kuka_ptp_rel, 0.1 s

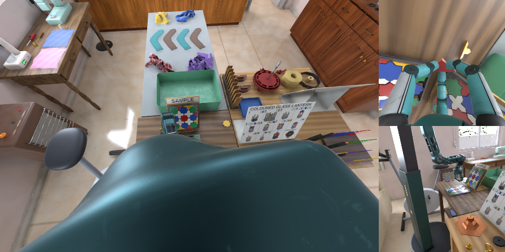R joints 7 7 84 15 -112 20, 424 -12 69, 29 -1 -96, 85 -45 26, 14, tips 0 -16 153, 15 9 153, -11 6 152. Torso joints 797. Base. Camera 84 -24 909, 37 -16 -91, -40 -92 0

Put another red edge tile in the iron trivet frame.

PTP_REL {A1 -0.34, A2 -1.27, A3 1.80, A4 -5.20, A5 -0.09, A6 -7.03}
GRIP(0.2)
